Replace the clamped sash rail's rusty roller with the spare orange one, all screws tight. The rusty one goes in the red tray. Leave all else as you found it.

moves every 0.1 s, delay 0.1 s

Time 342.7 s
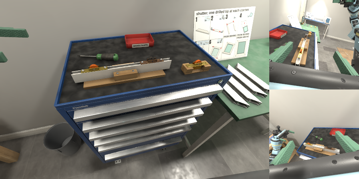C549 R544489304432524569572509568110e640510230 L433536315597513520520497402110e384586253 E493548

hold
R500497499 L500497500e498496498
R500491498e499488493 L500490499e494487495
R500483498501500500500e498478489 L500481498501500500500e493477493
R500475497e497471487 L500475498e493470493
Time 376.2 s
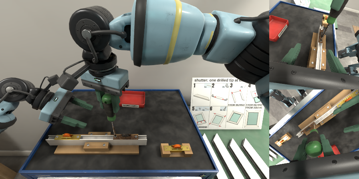C539 R483569311500600501405500531033e559522299 L461588318583556500500500400070e373586261 E500538

R500502500499440500500
R500502500499440500500
R500502500499445500500e500507502
R500498500500465500500
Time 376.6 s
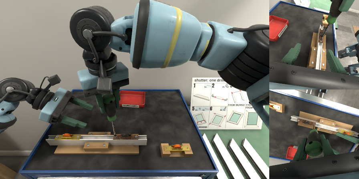C539 R483569311500600501417500445033e559527301 L461589318583556500500500400070e373586261 E500538

R500494500500491500500
R500492500500522500500
R500493500500547500500
R500497500500557500500
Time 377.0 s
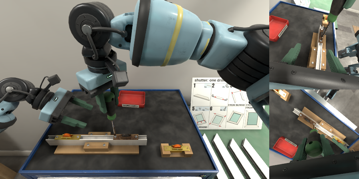C539 R483567311500600500426500433033e559526301 L461588318583556500500500400070e373586261 E500538

R500499500500559500500
R501500500500559500500
R501500500500558500500e501486495
R500500500500559500500
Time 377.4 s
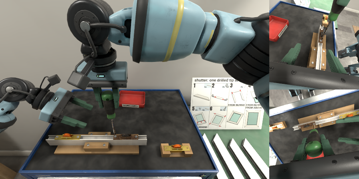C539 R483567311500600500401500514033e559522299 L461588318583556500500500400070e373586261 E500538

R500499500500560500500
R500499500500559499500
R500500500501559499500e498484492
R500500500501559500500
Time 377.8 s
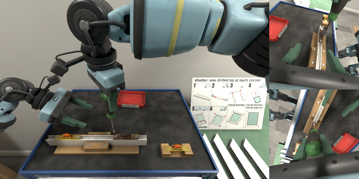C539 R483566311500600500449500586033e559516297 L461588318583556500500500400070e373586261 E500538

R500500500500560500500
R500500500500559500500
R500500500500559500500e495482489
R500499500500559499500
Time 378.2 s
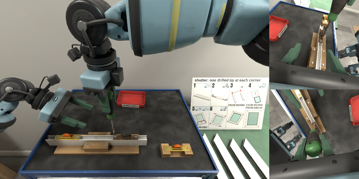C539 R483566311500600500536500593033e558509293 L461588318583556500500500400070e372586261 E500538

R500499500501559499500
R500501500501559499500
R500500500500560500500
R500499500500559500500
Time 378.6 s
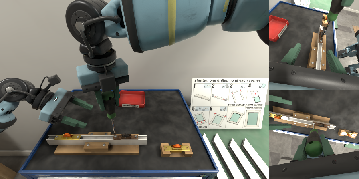C539 R483567311501600500595499530033e556502288 L461589318583556500500500400070e373586261 E500538

R500499500501558500500e492482483 Le500500500
R500500500501559499500
R500500499500555499500
R500500500500534500500
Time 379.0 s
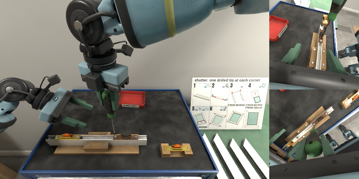C539 R483567311500600500583500444033e552495282 L461588318583556500500500400070e373586261 E500538

hold
hold
R500499500500500500500
hold
